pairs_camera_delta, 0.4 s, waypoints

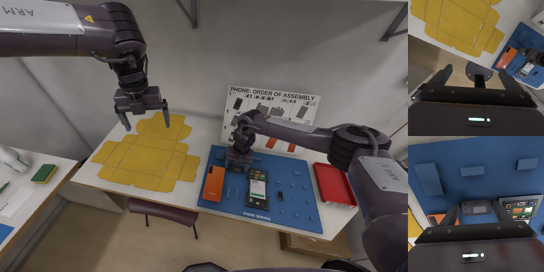R 151 146 784, -1 68 74, 98 16 -14, 79. L -176 -35 524, 0 68 74, 99 -10 9, 110. Base. Camera 702, 0 -67 -74

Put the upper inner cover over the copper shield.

R: position x=+0 y=-1 z=-1 rotation rx=+0.2 ry=-0.3 rz=-0.4 grip=-11 | L: position x=+0 y=+0 z=+1 rotation rx=+0.1 ry=+0.0 rz=+0.0 | base forward=+0 left=+0 turn_left=+0.0
